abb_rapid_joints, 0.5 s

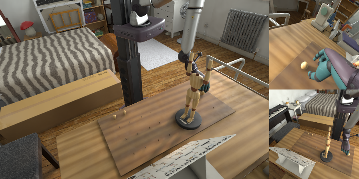R joints -10 70 -18 107 -21 -38 45, 533 -11 77, 3 17 -99, 98 -18 0, 28, tips 15 17 124, 15 77 126, 7 43 74, -10 40 66, -22 39 60. Torso joints 880. Base. Camera 764 -793 721, -55 53 -64, 74 67 -8
MoveAbsJ [-10.3,70.3,-18.0,107.4,-20.6,-37.5,44.6], vmax, fine, tool0;
g_MoveTo 28.1;
Set_thumb [15.2,17.0,124.1];
Set_index [15.5,76.7,125.5];
Set_middle [6.5,43.4,74.0];
Set_ring [-10.1,40.2,65.8];
Set_little [-21.6,39.4,59.5];
Set_torso [880.3];
Set_base [0.0,0.0,0.0];

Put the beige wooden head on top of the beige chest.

MoveAbsJ [-11.4,72.0,-17.8,106.2,-18.6,-37.7,44.2], vmax, fine, tool0;
Set_index [14.8,77.4,125.5];
Set_middle [6.6,43.4,74.2];
Set_ring [-10.2,40.2,65.7];
Set_little [-21.3,39.4,59.7];
